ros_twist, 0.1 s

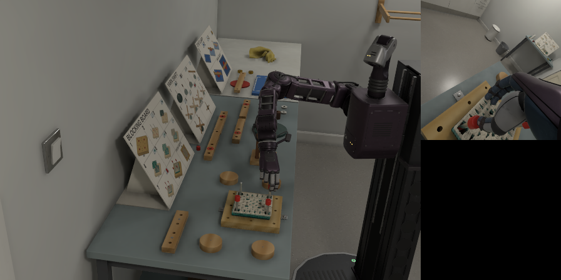R 444 189 107, 0 -2 -100, 1 100 -2, 29, tips 13 19 104, 20 61 105, 5 61 105, -8 34 55, -18 33 50. Base. Camera 810 1620 991, -10 -89 -44, -100 10 3

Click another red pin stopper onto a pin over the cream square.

twist: {linear: {x: -0.007, y: -0.006, z: 0.047}, angular: {x: 0.00, y: 0.00, z: 0.00}}
gripper: {position: 0.031}
thumb: {thumb_x: 0.000, thumb_y: 0.000, thumb_z: 0.000}
index: {index_x: 0.000, index_y: 0.000, index_z: 0.000}
middle: {middle_x: 0.000, middle_y: 0.000, middle_z: 0.000}
ring: {ring_x: 0.000, ring_y: 0.000, ring_z: 0.000}
little: {little_x: 0.000, little_y: 0.000, little_z: 0.000}
cmd_vel: {linear: {x: 0.000, y: 0.000}, angular: {z: 0.00}}
